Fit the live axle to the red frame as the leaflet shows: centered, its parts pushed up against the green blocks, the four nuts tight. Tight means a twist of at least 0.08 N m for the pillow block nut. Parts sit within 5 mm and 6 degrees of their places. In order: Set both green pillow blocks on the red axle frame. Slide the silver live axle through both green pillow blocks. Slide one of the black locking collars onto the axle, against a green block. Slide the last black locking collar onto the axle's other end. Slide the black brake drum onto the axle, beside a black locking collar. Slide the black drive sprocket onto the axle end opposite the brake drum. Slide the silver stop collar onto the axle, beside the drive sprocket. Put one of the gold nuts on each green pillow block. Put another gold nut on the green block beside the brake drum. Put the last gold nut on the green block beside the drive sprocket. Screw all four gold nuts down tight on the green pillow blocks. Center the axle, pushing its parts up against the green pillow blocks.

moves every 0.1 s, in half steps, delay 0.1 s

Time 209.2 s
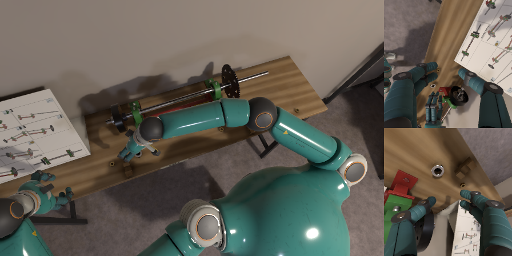C565 R443685314451587508462487409046t500468645i512531647m488531647e545625319 L399660277485591540438460568040t500529645i512472646m488472646e442650203

hold
hold
R506524503500504500500
R511548508500510500500
R514564510500512500500
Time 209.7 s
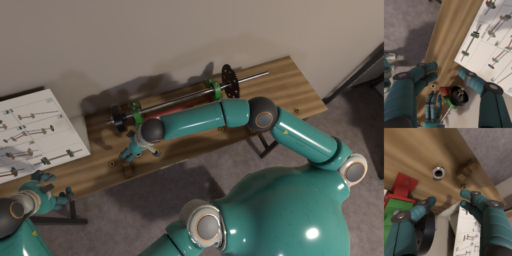C565 R444688315451587509460487409046t500468645i512531647m488531647e545624319 L400660277485591540438460568040t500529645i512472646m488472646e442650203

R514566509500510500500
R510560506500506500500
R505550502
R502538499
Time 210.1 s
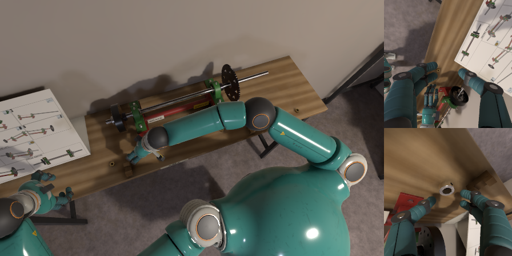C565 R446701317452587512454487412046t500468645i512531647m488531647e545626320 L400660277485591540438460568040t500529645i512472646m488472646e442650203

R500528500
R499518498
Rt500498501
L498502501
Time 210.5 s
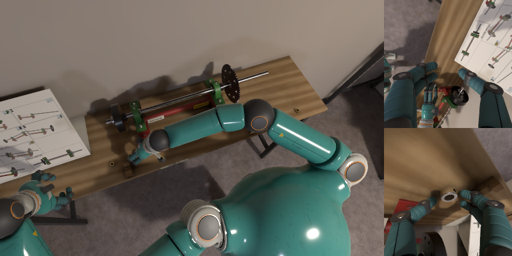C565 R446704317451586513454488412044t500470644i512531647m488531647e544628320 L400660277485591540438460568040t500529645i512472646m488472646e442650203

R498518496497500499500t500497502
hold
Rt500496502
R499516498
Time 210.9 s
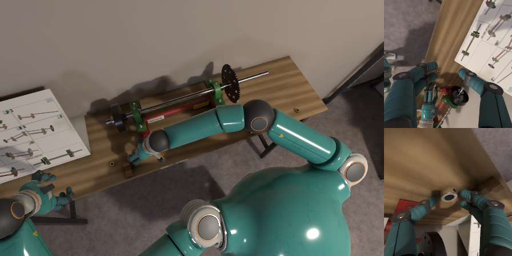C565 R446704317451586514454488412044t500470645i512531647m488531647e544628319 L400660277485591540438460568040t500529645i512472646m488472646e442650203

R502510495t500495502
R503504494t500501501i500496500m500496500
R504504495t500511501i500488500m500488500
Rt500512500i500488500
Rt500513500i500488500m500488500
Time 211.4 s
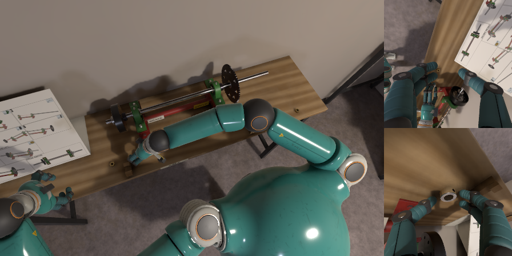C565 R447704317452586513454488412040t500471646i512528647m488527647e544627319 L400660277485591540438460568040t500529645i512472646m488472646e442650203

Rt500504498i500497499m500497499
Rt500506498i500495498m500497499
Rt500509496i500492497m500497498
Rm500496498
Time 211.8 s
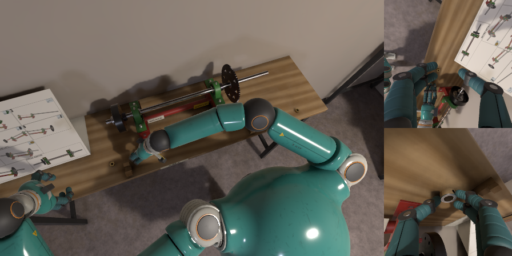C565 R447704317452587513454487412024t500478645i512522647m488518646e545627320 L400660277485591540438460568040t500529645i512472646m488472646e442650203

Rt500509497i500490497m500496499
hold
hold
Ri500489497e500508509
R500502500e502520526
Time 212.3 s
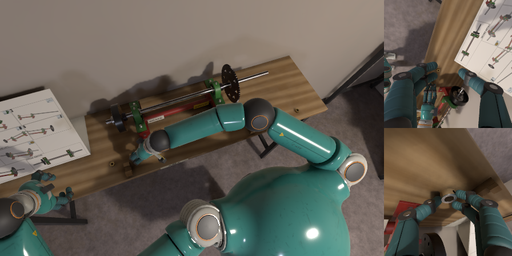C565 R447704316452587513454487412021t500480645i512522647m488514645e545627320 L400660277485591540438460568040t500529645i512472646m488472646e442650203

R500504500e503532537
R501504502e502538539
R501504502499500498500e504544538
R501506502e503552537
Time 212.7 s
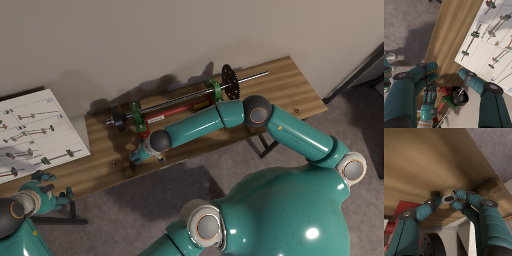C565 R447704316451586512454487412021t500480645i512522647m488514645e545635328 L400660277485591540438460568040t500529645i512472646m488472646e442650203

Re504556534
R503508501t500507498m500498499e500554527
Re500558522 Le500500500
R502508504e498562517
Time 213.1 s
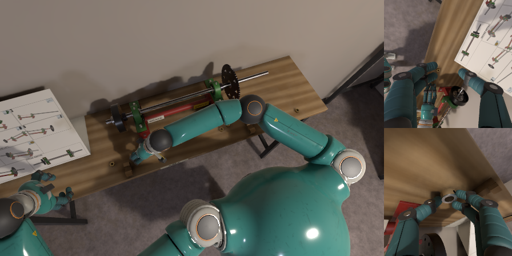C565 R447704316451586512455487412021t500481645i512522647m488515645e546646334 L400660277485591540438460568040t500529645i512472646m488472646e442650203

R502510504501502497500e498566510
Re497568504
Re497568499
R505504504e499554498 L505500504t500507500i500493500m500493500
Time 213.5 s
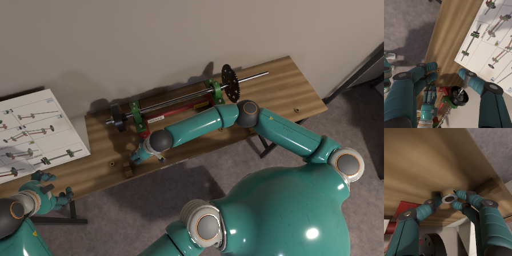C565 R447703316451586513454487412021t500481645i512523647m488515645e546655335 L400660277485591540438460568040t500529645i512472646m488472646e442650203

R510482506e502520504 L516500514497500499500t500508500i500492500m500492500
R522462511 L535498529496502500500
R544452520497502504500t500504499i500490497m500499499 L557496545496504500500
R569456529497506506500 L575494558493506499500e483484527
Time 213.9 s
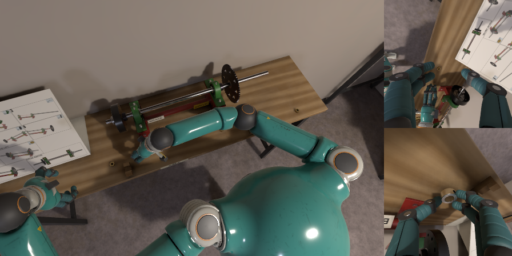C565 R449699317452587513454487412021t500480645i512522647m488515645e547661337 L403660280486591538439462569053t500536645i512466646m488466646e441649204

R587466538497508508500t500505499m500498499 L584494566490506498500e476480540
R595470539497508508500t500507498i500489497 L588494569491506500500e472476551
R599474539495506507500t500508498m500497499 L590494568492506497500e472472560
R600472540495506507500t500509497 L591492570492506497500e472470567
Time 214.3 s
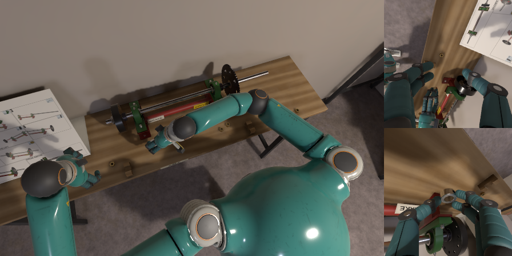C565 R466691324447584514451482415022t500479645i512521647m488514644e560661353 L420658294487593533442466574055t500537645i512465646m488464646e436645212

R600472540495506507500 L591494570492506497500
R599470539495508507500 L591494570492508497500
R600472540497508506500 L590494568490508498500
R600472540497506506500 L588494569490506498500
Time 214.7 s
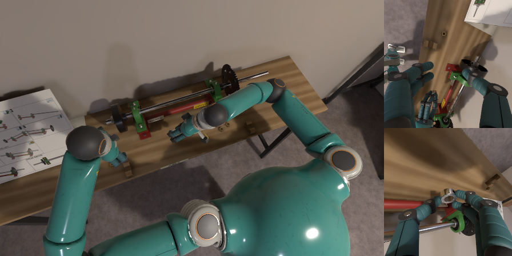C565 R487685333442581513448476418021t500480645i512521647m488514644e579663366 L440657308489595528445471578055t500537645i512465646m488464646e431638229

R598472541495506507500 L589494571492506497500
R597472539495506507500 L589494571492508497500e505464608
R597470539495506507500 L588494569493508499500e514464610
R597470539495506507500 L590492568493506499500e523466610
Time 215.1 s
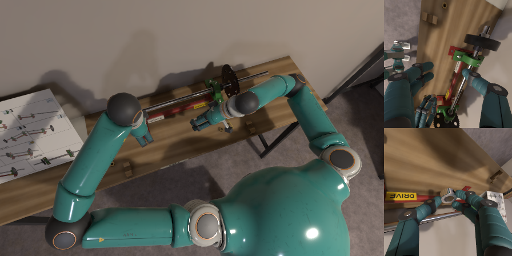C565 R510678343438577514446470422021t500480645i512521647m488514644e606665374 L461656325492597521449478583055t500537645i512465646m488464646e430628259

R597470539496506509500 L590496568492506497500
R596472538494508510500e622502492 L588494569492506497500
R592474538491512514500 L588494569492508497500
R586476534488514520500 L588494569494508497500
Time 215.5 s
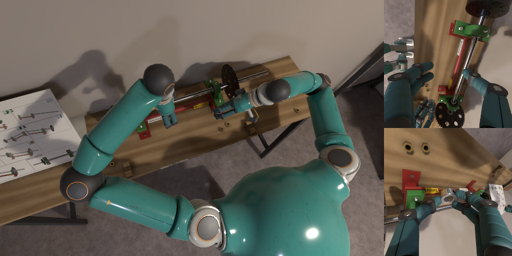C565 R529672350434573514444464426021t500480645i512521647m488514644e626666373 L478655338493598516452483586055t500537645i512465646m488464646e436624277

R583478533486516525500 L589494571494506497500
R580478533484518526500 L591494570492506497500
R580478533483516527500 L590494568493508499500
R580478533481516528500 L588494569495508498500e586484575
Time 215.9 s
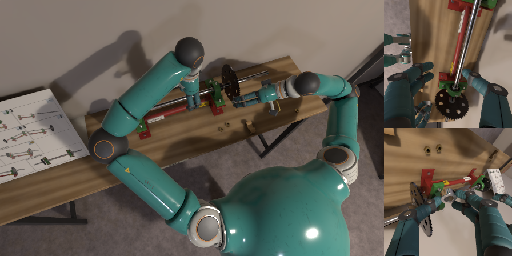C565 R548667358422561515444444439021t500480645i512521647m488514644e660672360 L500653355496600509457490590055t500537645i512464646m488464646e455620302

R580478533481514528500 L589494571494506497500
R577480534479514529500 L588494569494506497500
R572488539479514529500 L587494567494506497500
R570496543479512529500 L580494562495506498500
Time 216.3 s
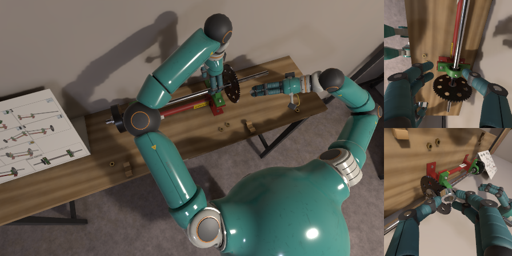C565 R563663365414548515451427452021t500480645i512521647m488514644e673680348 L517652368498600504461495592055t500537645i512464646m488464646e470618314

R566502544479510529500 L563496551496506497500
R562510549478510527500 L544498536497504499500
R555518553476508528500 L526498525
R549526555476508528500 L516498514
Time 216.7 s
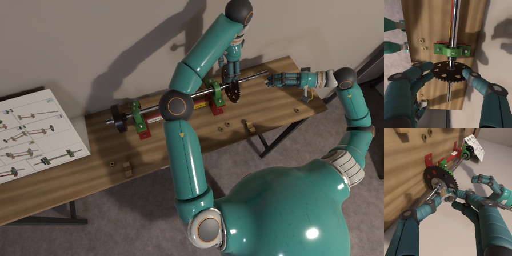C565 R579663376406529516467410471021t500480645i512521647m488514644e675702334 L531651379499600500465500594055t500537645i512464646m488464646e493619322

R542536559476506528500t500505499i500491498m500498500 L507500505
R537542562476506528500
R534548566476504528500i500491497 L500500500499500498500
R532550567476502528500t500506498m500499499
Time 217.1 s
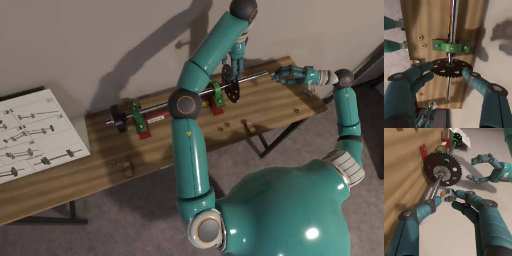C565 R587670388402511516487401489022t500479646i512521647m488514645e670714328 L533651381500600500465500594055t500537645i512464646m488464646e495619323

R531552567476502528500e456540498
R527548560479502525500e459532503
R520536546482500518500
R513524529488500511500i500492498
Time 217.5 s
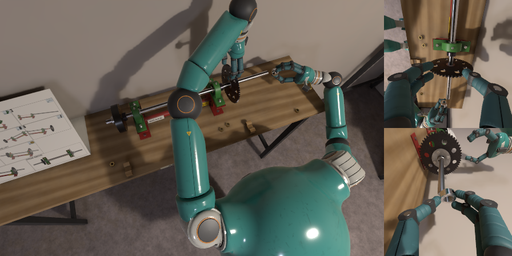C565 R593679401401496516505400504022t500479646i512521647m488514644e663720328 L533651381500600500465500594055t500537645i512464646m488464646e495619323

R502500504500500500500
hold
hold
hold
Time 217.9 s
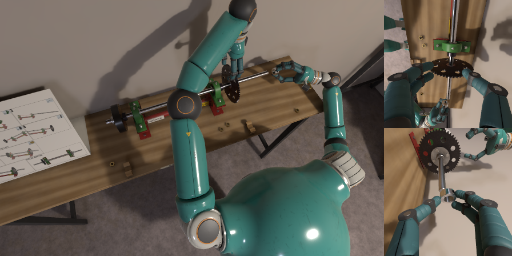C565 R593679401401495516506400504022t500479646i512521647m488514644e662720328 L533651380500600500465500594055t500537645i512464646m488464646e494619323

hold
Re510494497
Re538472491
Re563448487
Re569436489
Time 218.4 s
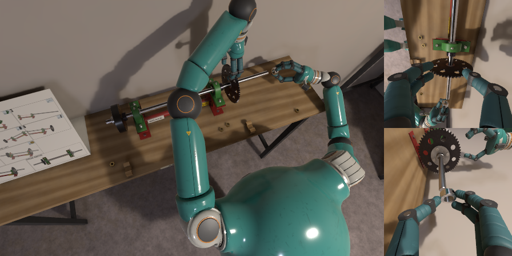C565 R593679402401495516506400505022t500479646i512521647m488514644e666718328 L533651381500600500465501594055t500537645i512464646m488464646e494619323

Re562432493
Re554430495
Re547428496
R500500500e538430500
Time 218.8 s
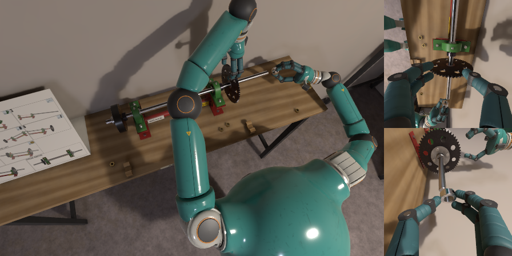C565 R593679401401495515506400505022t500479646i512521647m488514644e681700326 L533651381500600500465500594055t500537645i512464646m488464646e494619323

Re532430501
R498500501502500499500e527428504
Re521430505
Re516432505
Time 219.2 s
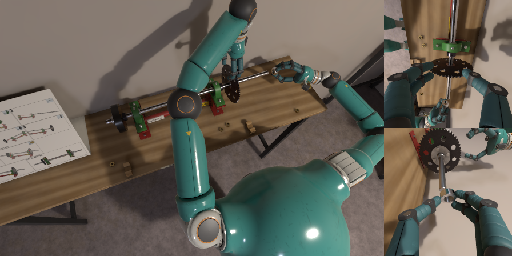C565 R593679401401495515506400504022t500479646i512521647m488514644e686688326 L533651381500600500465500594055t500537645i512464646m488464646e494619323

R500500500499500498500e511432508
Re508432507
R500500500e503430510
Re498430513
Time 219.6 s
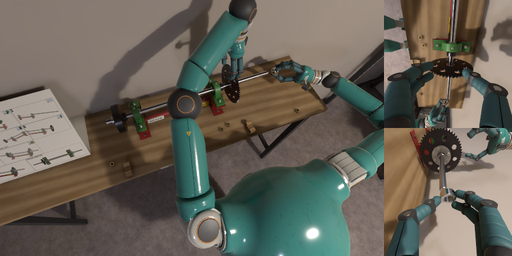C565 R593679401401495516506400505022t500479646i512521647m488514644e689674328 L533651381500600500465500594055t500537645i512464646m488464646e494619323

Re493432513 Le500498500
R500500500e487434518
Re485434515
Re483444516
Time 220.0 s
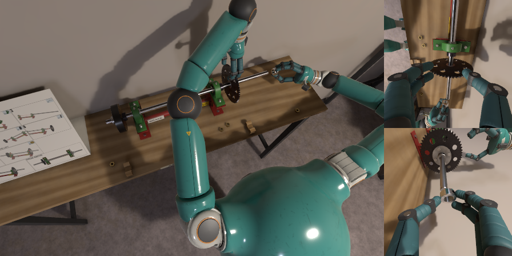C565 R593679401401495515506400505022t500479646i512521647m488514644e687659331 L533651381500600500465500594055t500537645i512464646m488464646e494619323

Re484454513
R500498500502500499500
Re495484503
hold
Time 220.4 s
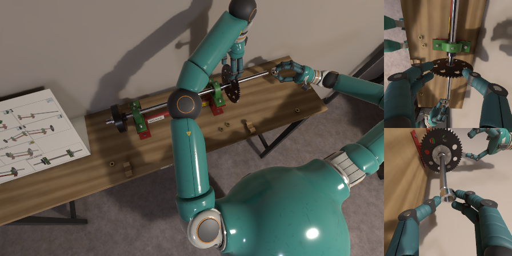C565 R593679401401495516506400504022t500479646i512521647m488514644e684649333 L533651381500600500465500594055t500537645i512464646m488464646e494619323

hold
hold
R498510510498498505500
R498518517496496509500
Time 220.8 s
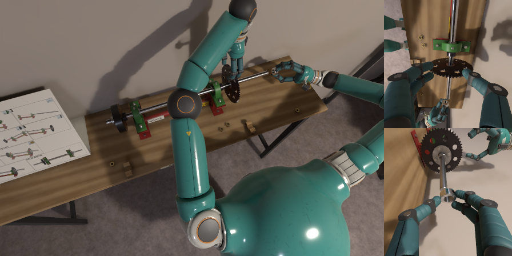C565 R593679401401495515506400504022t500479646i512521647m488514644e684648334 L533651381500600500465500594055t500537645i512464646m488464646e494619323

R498514513
R498504505499498503500
hold
hold
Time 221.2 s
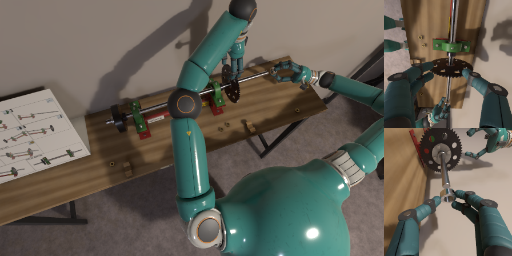C565 R592681404401491513510401506022t500479646i512521647m488514644e684658336 L533651381500600500465500594055t500537645i512464646m488464646e494619323

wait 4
R502500499
hold
hold
hold
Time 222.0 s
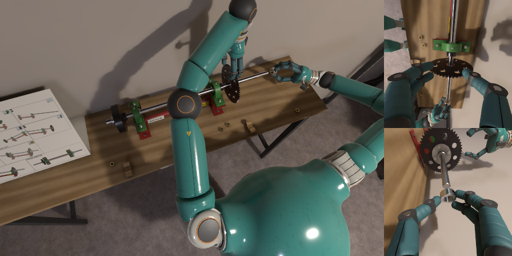C565 R593682403401491513510401506022t500479646i512521647m488514644e685657335 L533651381500600500465500594055t500537645i512464646m488464646e494619323

R487500496497502506500 L482510496t500492500i500508500m500508500
R474502493495502512500 L461520491t500488500i500512500m500512500
R474502493 L439530487t500488500m500512500
R482500496500500504500 L426536484t500497500i500502500m500503500
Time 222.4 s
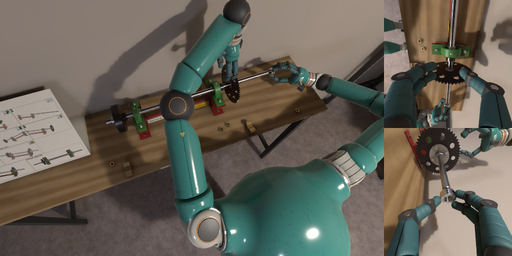C565 R589682402402486514515402508022t500479646i512521647m488514644e684661336 L526655379500600500465500594036t500527645i512474646m488474646e485621321

R487500496 L421542483t500487496i500510498m500510498
R488500495500500500500 L423546482t500498500i500501500m500501500
R486500494 L438560485t500487496i500510498m500510497
R483500493 L459572490t500503502i500500501m500499501
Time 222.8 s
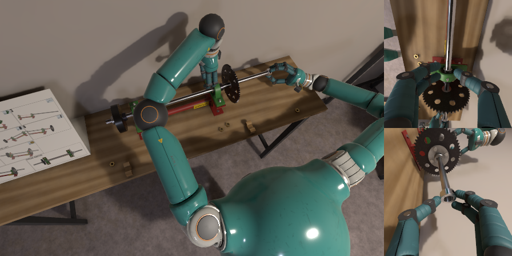C565 R587682402402485514516402508022t500479646i512521647m488514644e684662336 L511663376500600500465500594025t500520644i512478645m488479646e472625318

R477500491 L480568497t500495499i500504499m500504499
R477500491 L494558501t500506503i500497502m500497502
R486500494 L500548500
L500538500
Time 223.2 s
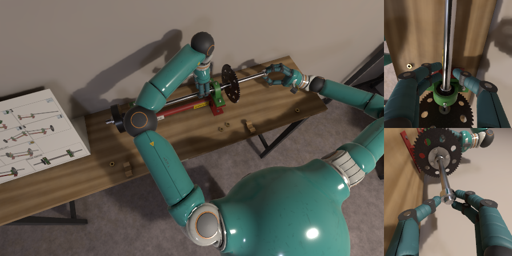C565 R582681400402485514516402508022t500479646i512521647m488514644e684664337 L508677375500600500465500594022t500519645i512480646m488480646e464631316

L500522500i500499500
Lt500501500m500499500
hold
Lt500499500m500501500
Lt500495498i500503499m500504499
Lt500498500i500502500m500502500
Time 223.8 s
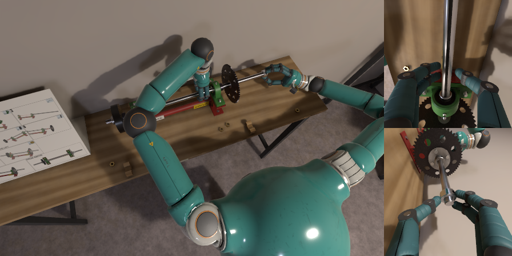C565 R582682400402485514516402508022t500479646i512521647m488514644e684664337 L508681375500600500465500594027t500522646i512478646m488479647e462634317

Lt500494498i500504499m500504499
Lt500501501i500501501m500500501
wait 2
Lt500501500
hold
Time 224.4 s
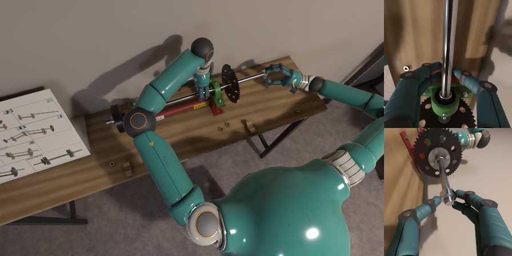C565 R582682400402485514516402508022t500479646i512521647m488514644e684664337 L508681375500600500465500594023t500520645i512481647m488481646e462634317

hold
hold
Lm500500499
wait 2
R499500498 Lt500499500i500502500m500501500
R494500497497500499500 L501500502t500491497i500507497m500507498
R477500491489500497500 Lt500497500i500504500m500503500
R460500485483498493500 L500500500t500493498i500507498m500505499
R447500480477498491500 Lt500486494i500514495m500513495
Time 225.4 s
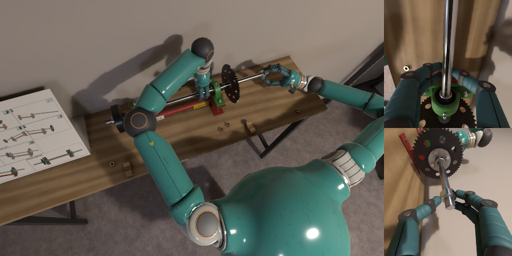C565 R579682399402488515514402513022t500479646i512521647m488515644e684664337 L508681375500600499465501594017t500516644i512482647m488482646e463634317

R439500478472500490500 Lt500479489i500520491m500518492
R436500477470500491500t500507498i500491497m500497499 Lt500482491i500517493m500516494
R436500477472502490500t500506498m500498499 Li500518493m500516494
R439500478472502490500 Lt500483493i500517494
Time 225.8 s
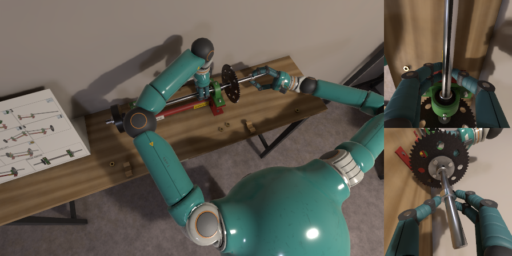C565 R565681394401498515507406532022t500479645i512522647m488515644e681663340 L508681375500600500465500594013t500514644i512484646m488484646e463634317

R441498479475502491500
R450500483481502494500 Lt500484493m500515495
R464500487 Lt500485493i500516494m500514495
R481500494 Lt500486493i500515494m500513495
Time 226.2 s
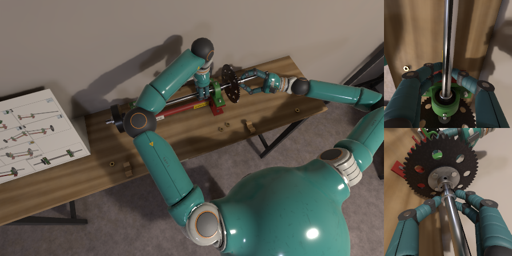C565 R554681389401506516502412547022t500479645i512521647m488514644e677662345 L508681375500600500465500594013t500514644i512484647m488484646e463634317

Lt500488495i500514495m500512496
Lt500489495i500513495m500511496
Rt500507498i500490497m500497499 Li500512495m500510496
Rt500504499i500493498m500499500 Lt500492497i500509497m500508498
Rt500501500i500498500 Lt500497499i500503499m500503499
Rt500499500i500501500m500501500 Lt500501500i500499500m500499500
Rt500498500i500502500m500502500 Lt500502500i500498500m500498500
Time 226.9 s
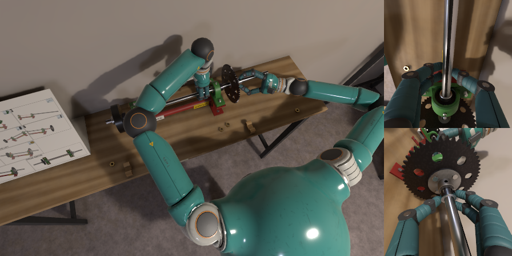C565 R553681389401507516502412547023t500479646i512522647m488515644e676663346 L508681375500600500465500594015t500515644i512483647m488483647e462634317

Rt500497500i500503500m500504500 Lt500503500i500497500m500497500
Rt500496500i500504500m500505500 Lt500503500
Rt500495500i500504500m500508501
Ri500502500m500508502 Lt500502500i500499500
